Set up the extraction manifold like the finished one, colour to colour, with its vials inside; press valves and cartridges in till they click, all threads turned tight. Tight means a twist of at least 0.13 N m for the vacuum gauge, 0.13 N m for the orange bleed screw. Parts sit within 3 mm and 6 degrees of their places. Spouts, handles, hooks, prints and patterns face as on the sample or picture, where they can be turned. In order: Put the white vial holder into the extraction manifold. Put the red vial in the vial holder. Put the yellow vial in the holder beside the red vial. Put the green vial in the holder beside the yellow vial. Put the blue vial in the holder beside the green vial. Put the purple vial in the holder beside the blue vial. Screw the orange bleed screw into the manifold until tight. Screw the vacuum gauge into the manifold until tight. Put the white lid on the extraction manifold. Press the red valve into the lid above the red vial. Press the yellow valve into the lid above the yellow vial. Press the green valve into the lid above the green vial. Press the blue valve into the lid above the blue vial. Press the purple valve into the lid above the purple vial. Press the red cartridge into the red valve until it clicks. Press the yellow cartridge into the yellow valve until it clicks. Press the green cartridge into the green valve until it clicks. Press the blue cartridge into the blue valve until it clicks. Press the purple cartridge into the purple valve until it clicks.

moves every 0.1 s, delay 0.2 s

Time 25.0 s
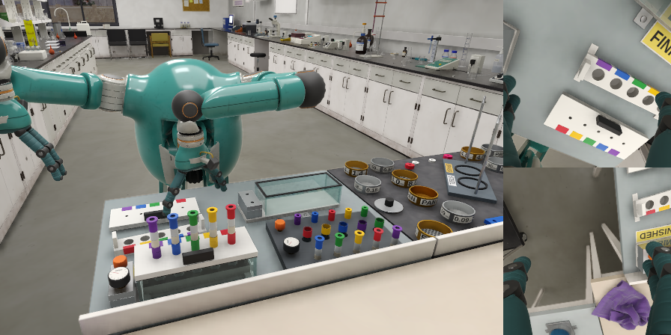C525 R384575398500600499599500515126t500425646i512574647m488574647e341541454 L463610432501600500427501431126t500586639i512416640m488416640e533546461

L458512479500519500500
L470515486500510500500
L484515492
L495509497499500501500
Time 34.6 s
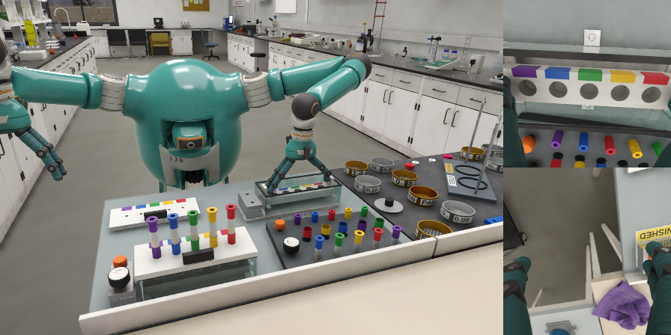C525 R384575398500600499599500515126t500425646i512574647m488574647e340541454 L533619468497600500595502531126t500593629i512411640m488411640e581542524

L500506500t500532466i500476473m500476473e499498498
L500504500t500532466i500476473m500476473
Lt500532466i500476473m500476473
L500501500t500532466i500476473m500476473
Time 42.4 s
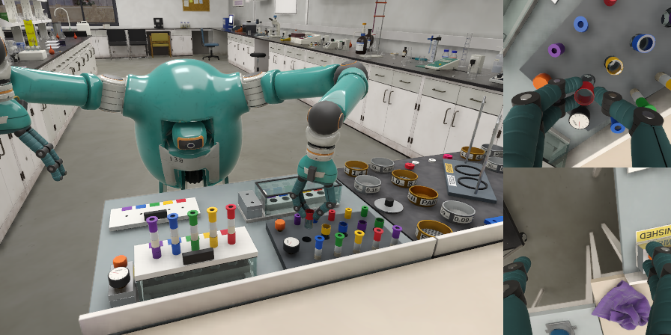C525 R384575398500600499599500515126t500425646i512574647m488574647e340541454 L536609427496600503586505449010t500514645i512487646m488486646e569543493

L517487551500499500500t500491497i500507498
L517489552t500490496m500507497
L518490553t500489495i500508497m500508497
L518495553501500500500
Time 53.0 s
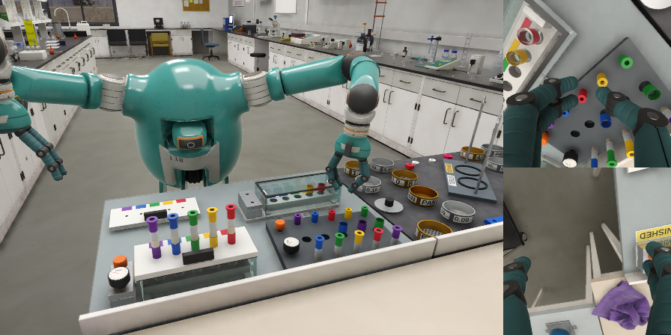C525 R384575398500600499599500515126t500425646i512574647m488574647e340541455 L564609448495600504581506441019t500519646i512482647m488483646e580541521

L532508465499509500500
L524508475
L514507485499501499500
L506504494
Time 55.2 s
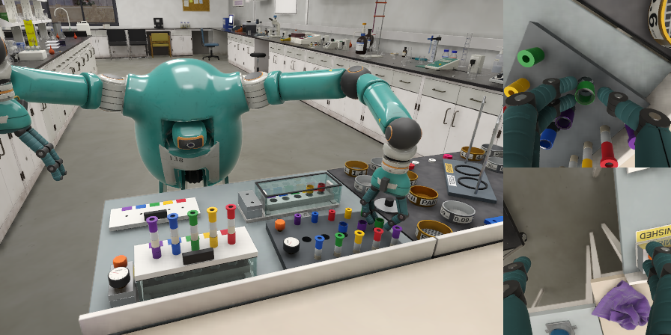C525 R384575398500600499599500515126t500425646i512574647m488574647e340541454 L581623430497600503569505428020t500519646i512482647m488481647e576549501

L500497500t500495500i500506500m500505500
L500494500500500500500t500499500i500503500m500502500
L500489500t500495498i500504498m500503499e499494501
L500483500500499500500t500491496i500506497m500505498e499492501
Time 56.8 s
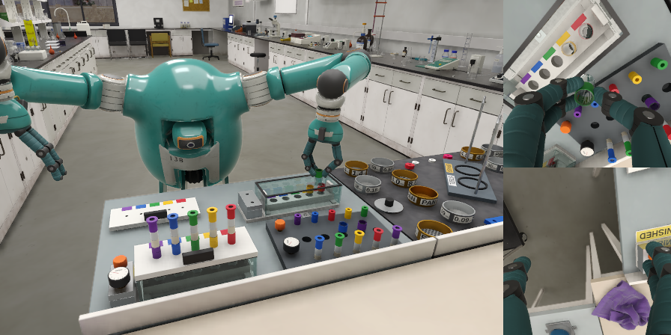C525 R384575398500600499599500515126t500425646i512574647m488574647e340541454 L543601460497600502590504457009t500514645i512488647m488486647e580539524

L486529510
L494521504
L498511501500500500500
hold
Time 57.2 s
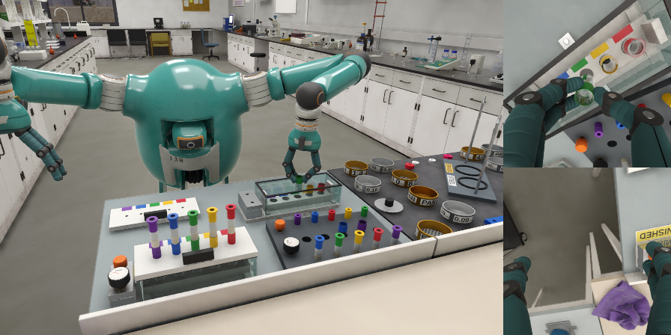C525 R384575398500600499599500515126t500425646i512574647m488574647e340541454 L534612468496600502593505464009t500514645i512488647m488486647e580540525

hold
hold
L502503500500500502500
L503506500500500504500
L502507501
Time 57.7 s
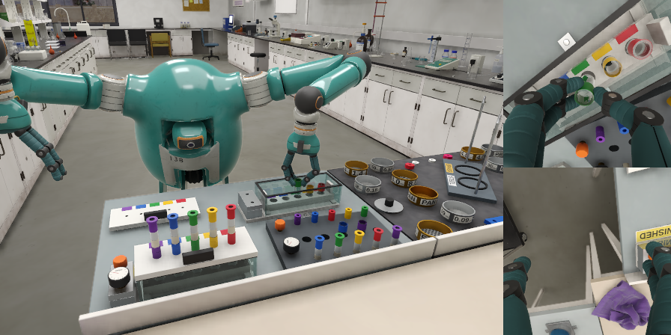C525 R384575398500600499599500515126t500425646i512574647m488574647e340541454 L533613468496600502593505464009t500514645i512488647m488486647e581541525

L501507501500500501500
L500509500
L500510499
L500508500
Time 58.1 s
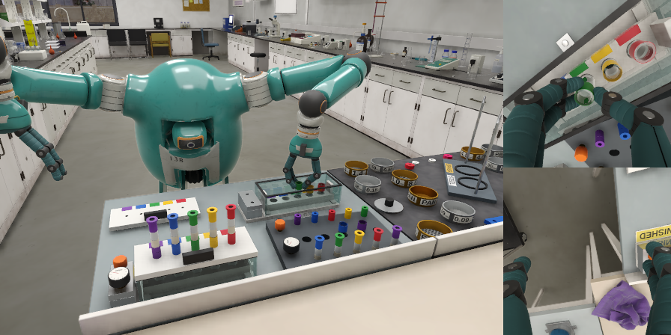C525 R384575398500600499599500515126t500425646i512574647m488574647e340541454 L534616468492600502593508464009t500514645i512488647m488486647e581541526

L500505500
L499503500
hold
L500500500
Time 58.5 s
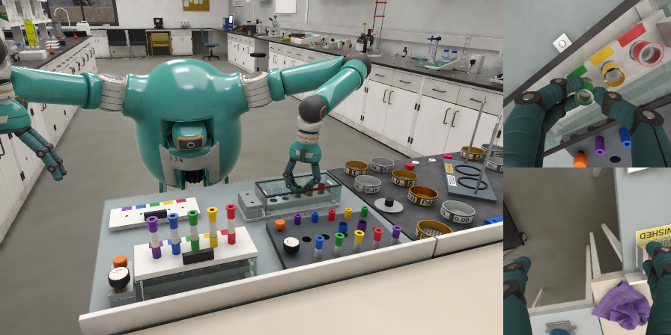C525 R384575398500600499599500515126t500425646i512574647m488574647e340541454 L534619468492600502593508464009t500514645i512488647m488486647e581542525

hold
Lt500492497i500507497m500507497
Lt500497499i500502499m500502499
Lt500501500i500499500m500499500
L500498500t500502500i500498500m500498500
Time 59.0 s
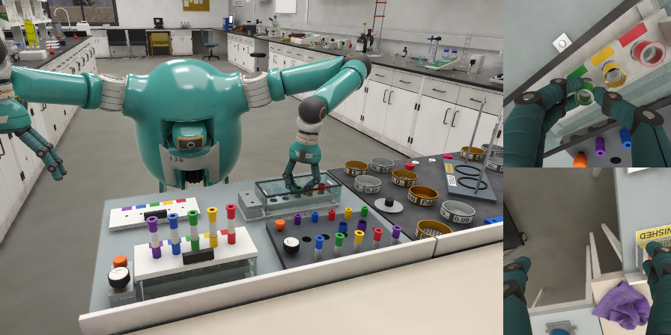C525 R384575398500600499599500515126t500425646i512574647m488574647e340541454 L534620468492600502593508464010t500514645i512488647m488486647e581542525

L500496500t500503500i500497500m500497500
L500489500t500503500i500497500m500497500
L501482499i500497500
L505476490i500497500
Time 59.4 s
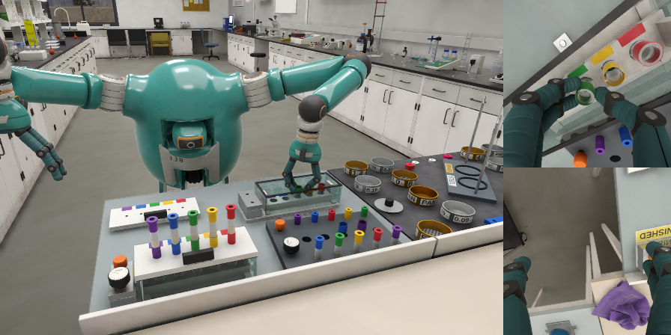C525 R384575398500600499599500515126t500425646i512574647m488574647e340541454 L534617468492600502593508464017t500518645i512485647m488483647e581541526

L511474479500499500500
L520483464501498499500e496495480
L526495452500498499500
L529503446500498498500
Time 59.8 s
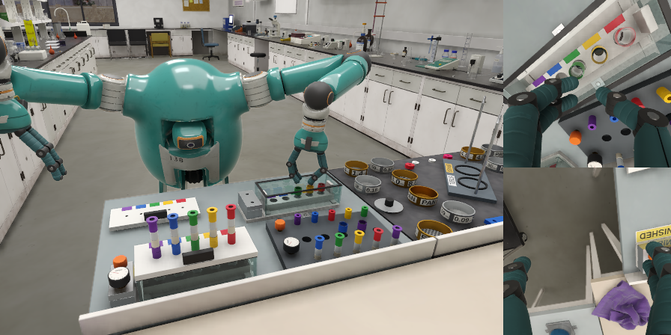C525 R384575398500600499599500515126t500425646i512574647m488574647e340541454 L538608461492600502593508465020t500519646i512482647m488482647e580540525

L529507447500497498500
L528508450
L525509454499498498500
L518510466
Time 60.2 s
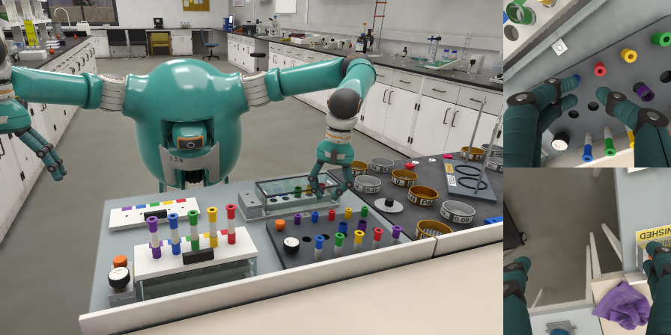C525 R384575398500600499599500515126t500425646i512574647m488574647e340541454 L550610439494600502595506468020t500519646i512482647m488482647e577541510

L511508479
L506505491
hold
L500501500500500500500
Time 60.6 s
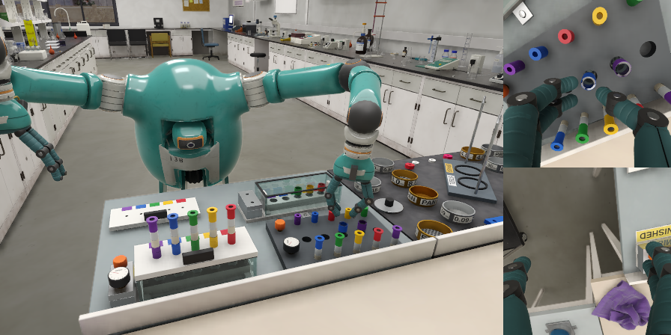C525 R384575398500600499599500515126t500425646i512574647m488574647e340541454 L557613426496600502595505469020t500519646i512482647m488482647e573544498

hold
L500500500
Lt500503500i500498500m500498500
L500504500
L500509500
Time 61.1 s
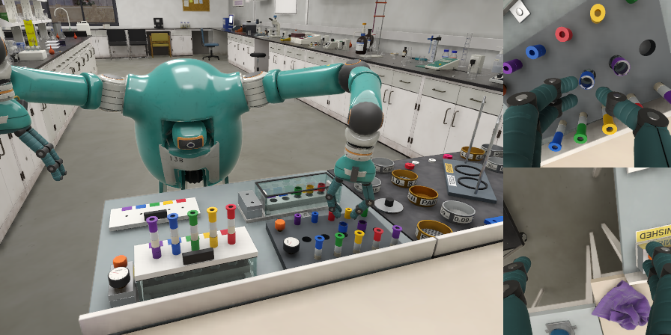C525 R384575398500600499599500515126t500425646i512574647m488574647e340541454 L557613426496600502595505469021t500519646i512481647m488481647e573545497

L500516500
L500520500e499503497
L499518500
L499511500
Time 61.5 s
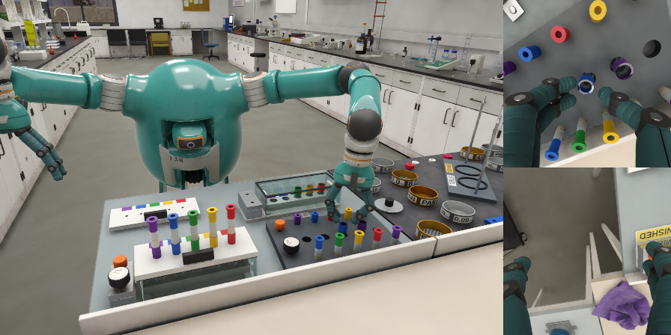C525 R384575398500600499599500515126t500425646i512574647m488574647e340541454 L557618426496600502595504469025t500522646i512480647m488480647e573546497

L500506500
L500502500
hold
hold
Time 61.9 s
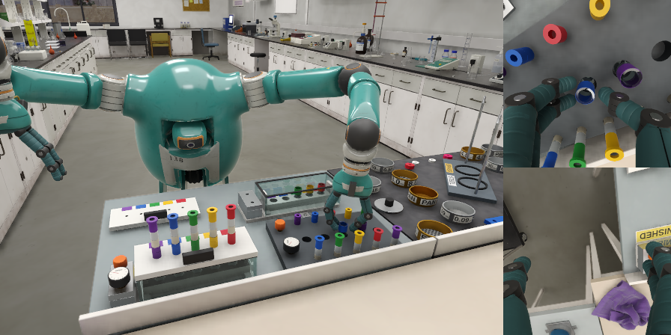C525 R384575398500600499599500515126t500425646i512574647m488574647e340541454 L557622426496600502595504469025t500522646i512480647m488480647e572547496

Lt500496500i500506500m500505500
Lt500495500m500506500
L500500500500501500500t500495500i500506500m500506500
Lt500495500i500507500m500506500
L500498500500500500500t500499500i500507500m500506500
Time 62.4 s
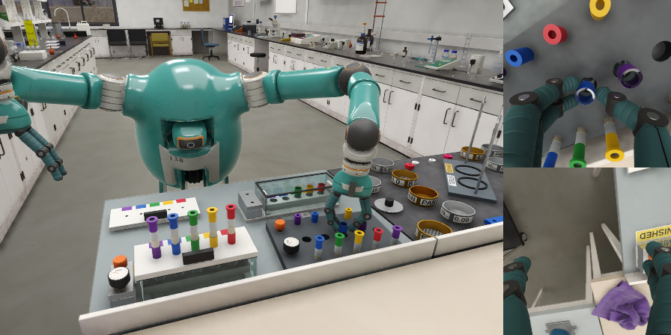C525 R384575398500600499599500515126t500425646i512574647m488574647e340541454 L557623426496600502595504469016t500518646i512485647m488484647e573547496

L500494500t500497499i500503499m500503499
L500488500t500492497i500505497m500505497
L499483501t500487495i500507496m500507496
L495475506
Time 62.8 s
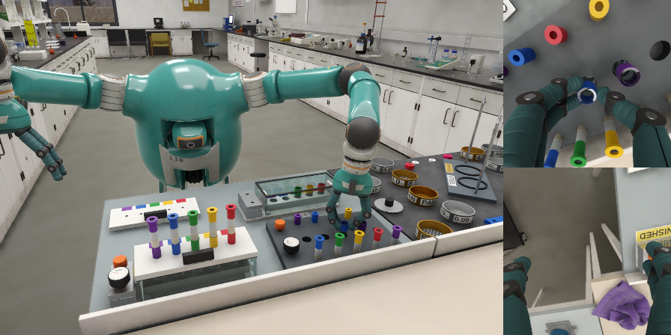C525 R384575398500600499599500515126t500425646i512574647m488574647e340541454 L557621426496600502595504469013t500518646i512488648m488487647e573546496

L489470514t500488495i500509497m500508497
L478470527m500509497
L468476538
L464481544
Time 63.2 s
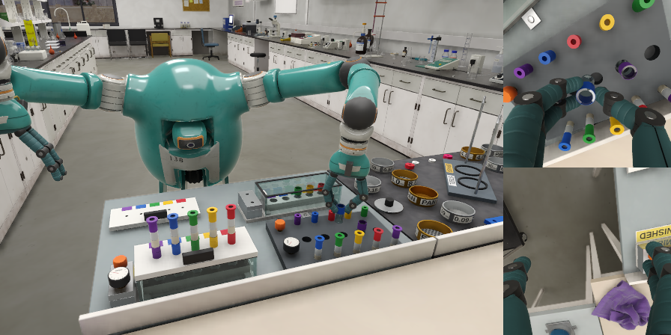C525 R384575398500600499599500515126t500425646i512574647m488574647e340541454 L552608432496600502595504469011t500516645i512488647m488487647e574542503

L463486546501501500500
L462491546
L462497545
L468513539
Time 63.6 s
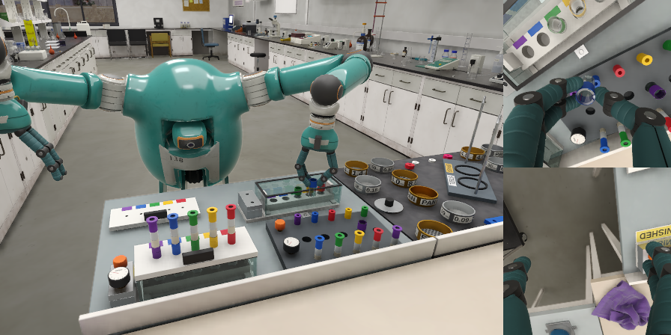C525 R384575398500600499599500515126t500425646i512574647m488574647e340541454 L538602449496600502595504468011t500516645i512488647m488487647e577539511

L476528529e501501504
L486530516
L494521505500501500500
L499511501
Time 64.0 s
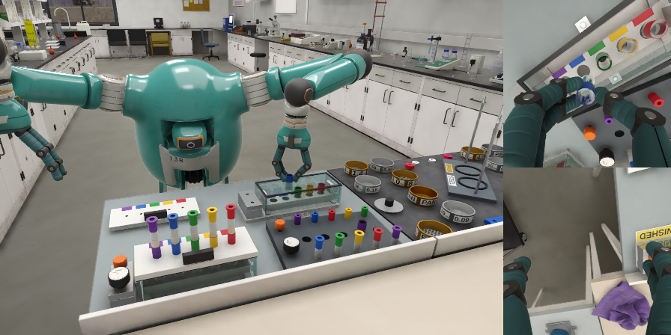C525 R384575398500600499599500515126t500425646i512574647m488574647e341541454 L525610464496600502595504468011t500516645i512488647m488487647e578539516

hold
L500501500
hold
L500500500
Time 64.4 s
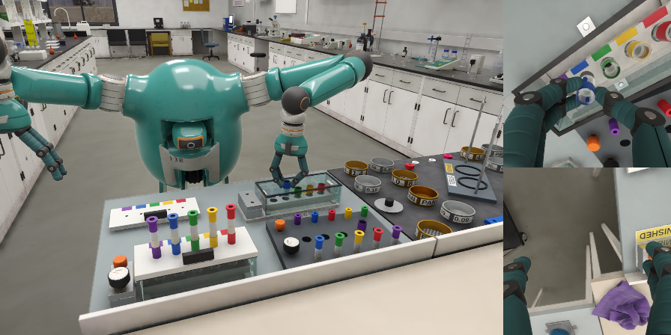C525 R384575398500600499599500515126t500425646i512574647m488574647e341541454 L525613465496600502594504467011t500516645i512488647m488487647e578540516

hold
L500501500501500501500
L500504500502500501500
L500506500
L500507500501500500500
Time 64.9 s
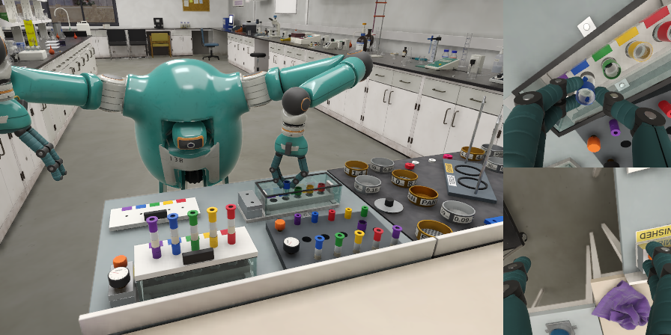C525 R384575398500600499599500515126t500425646i512574647m488574647e340541454 L525614465495600503594505467011t500516645i512488647m488487647e578540515

L500508501
L500509501
L500509500
L500507499
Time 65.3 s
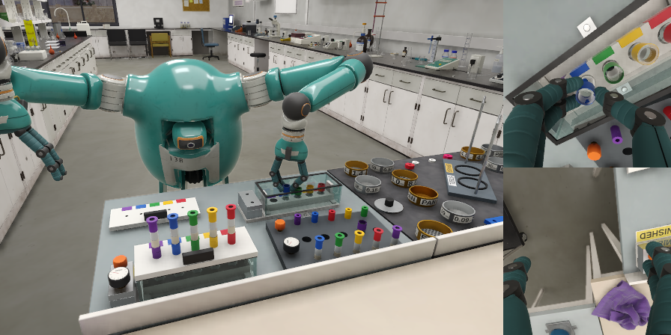C525 R384575398500600499599500515126t500425646i512574647m488574647e340541454 L525617465495600504594506467011t500516645i512488647m488487647e578540514

L500504499
hold
hold
hold
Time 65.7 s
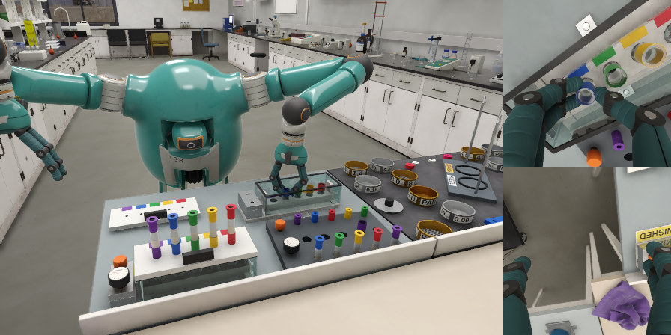C525 R384575398500600499599500515126t500425646i512574647m488574647e340541454 L525619465495600504594506467011t500516645i512488647m488487647e578541513

Lt500494498i500505498m500505498
Lt500501500i500501500m500501500
L500499501t500501500i500498500m500498500
L500496501t500502500i500497500m500497500
L500489500t500502500i500496500m500496500
L501482498500501500500
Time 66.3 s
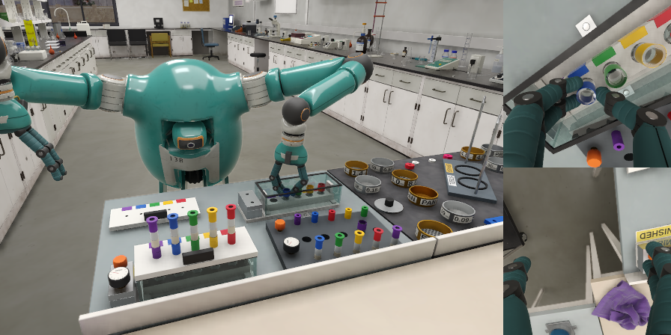C525 R384575398500600499599500515126t500425646i512574647m488574647e340541454 L525619465495600504594506467015t500518646i512486647m488485647e578541514

L508475493500505500500i500496500
L517474486500512500500i500498500
L526482478500522500500
L533493472499530500500i500500499
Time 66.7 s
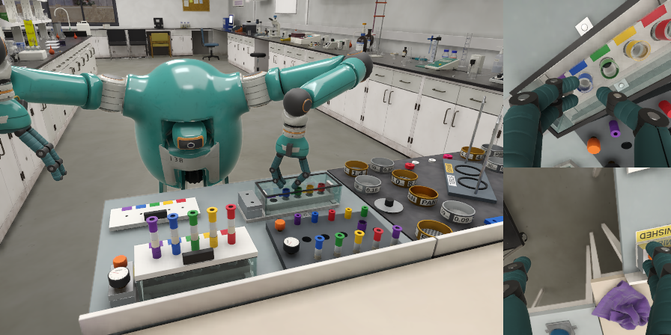C525 R384575398500600499599500515126t500425646i512574647m488574647e340541454 L527610463496600504592506462020t500519646i512482647m488482647e578539516

L533500471499534500500
L531503473499535500500e498501491
L530504475499535500500e497500490
L530504475499535500500
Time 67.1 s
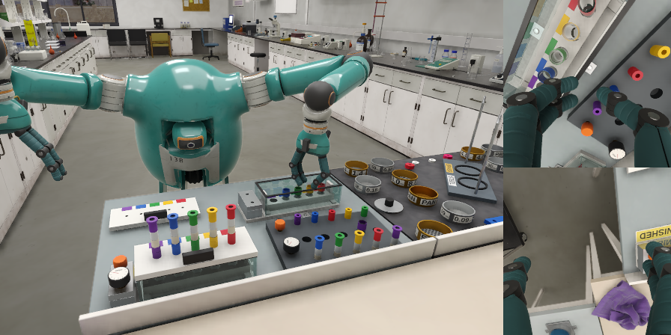C525 R384575398500600499599500515126t500425646i512574647m488574647e340541454 L539607453497600505572506430020t500520646i512482647m488482647e578540514

L532505474499535500500
L534505471499535501500
L536506469499530500500
L536507470499524500500
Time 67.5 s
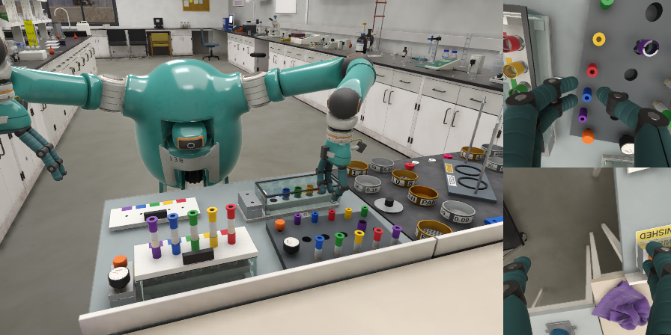C525 R384575398500600499599500515126t500425646i512574647m488574647e340541454 L553609442499600505527506404021t500520646i512482646m488482647e577541509

L527507477499514500500
L517507486
L508504493
hold
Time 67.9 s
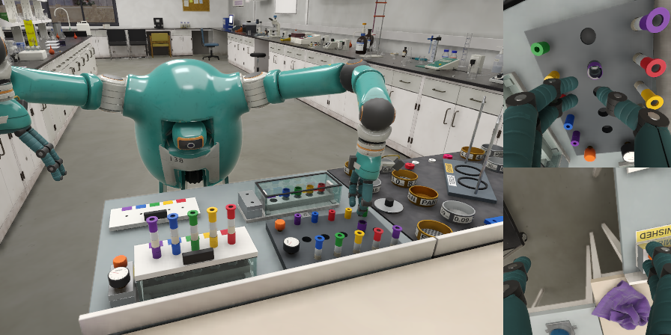C525 R384575398500600499599500515126t500425646i512574647m488574647e340541454 L567612430499600505493505400021t500520646i512482646m488482647e574545500

hold
hold
L500504500t500502500i500498500m500498500
L500509500
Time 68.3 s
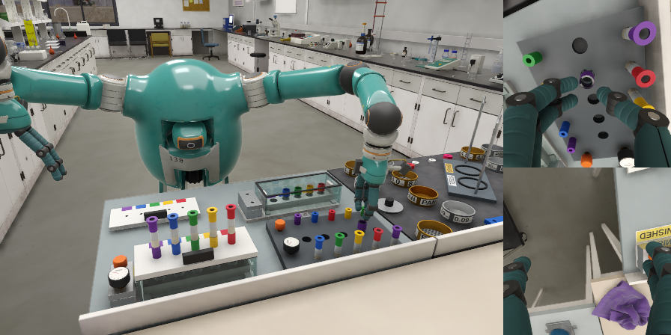C525 R384575398500600499599500515126t500425646i512574647m488574647e341541454 L569613428500600505493505400021t500520646i512482646m488482647e574546499

L500516500i500498500
L500520500
L500518500
L500512500
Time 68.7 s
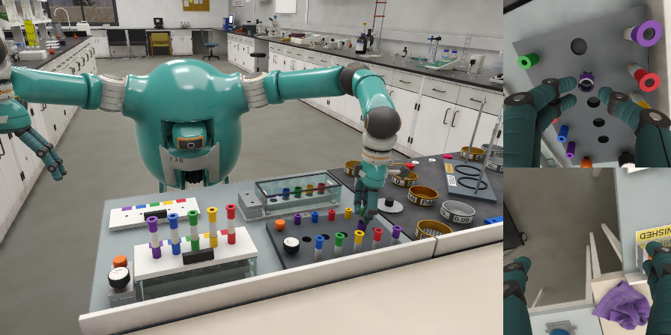C525 R384575398500600499599500515126t500425646i512574647m488574647e341541454 L569617428500600505493505400024t500521646i512480647m488480647e574547499

L500506500
hold
hold
L500500500
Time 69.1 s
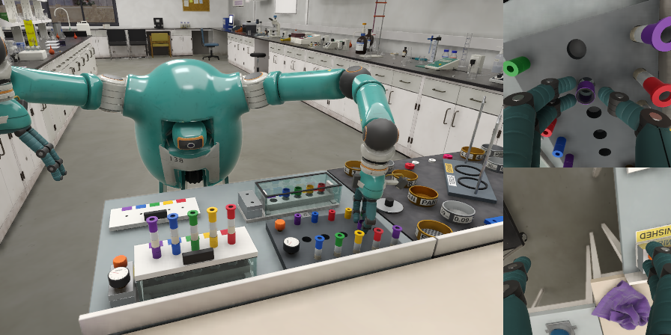C525 R384575398500600499599500515126t500425646i512574647m488574647e341541454 L569622428500600505492505400024t500521646i512480647m488480647e574549498

Lt500495500i500504500m500505500
Lt500494500i500505500m500506500
Lt500494500i500505500m500506500
Lt500494500i500505500m500506500
Lt500494500i500505500m500506500
L500498500t500498499i500501500m500502499
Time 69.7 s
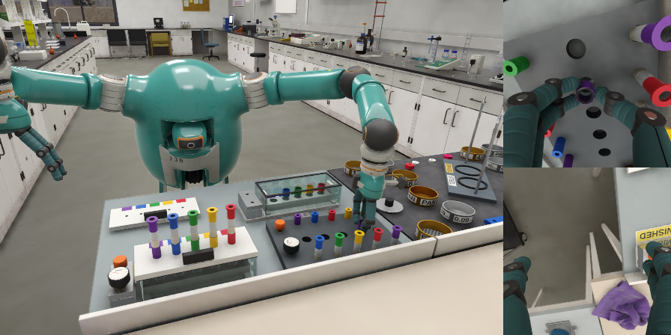C525 R384575398500600499599500515126t500425646i512574647m488574647e341541454 L569622428500600505492505400015t500516646i512484647m488485647e574549498

L500495500t500495497i500503498m500505497
L500489500t500491495i500506497m500508496
L499483501t500488495i500508497m500509496e499490503
L493475505
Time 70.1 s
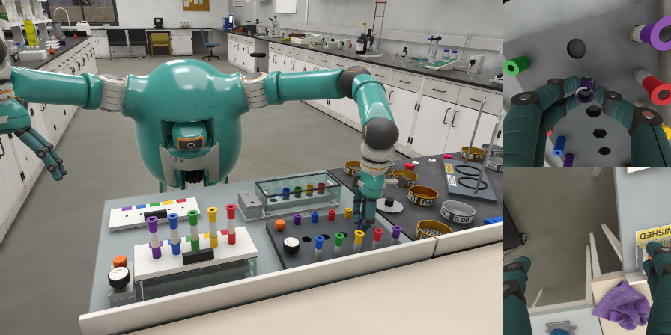C525 R384575398500600499599500515126t500425646i512574647m488574647e341541454 L569621428500600505493505400012t500515646i512485647m488487647e574549498

L484470510500501500500
L470472519500503500500m500509497
L458478526500505500500i500508497
L451484531500506500500
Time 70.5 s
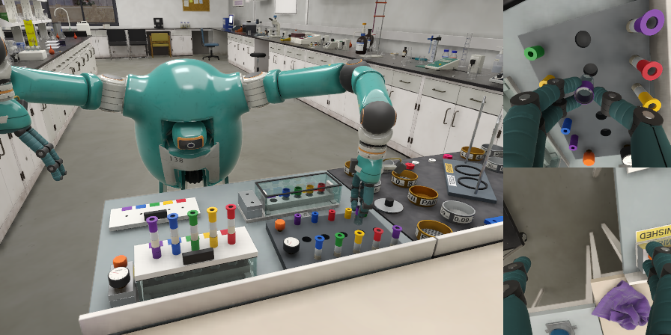C525 R384575398500600499599500515126t500425646i512574647m488574647e340541454 L566611430500600504492504400010t500513645i512486646m488487647e574544501

L449488532501506500500
L449490532501506500500
L449490532500506500500
L448493532501506501500e497491498
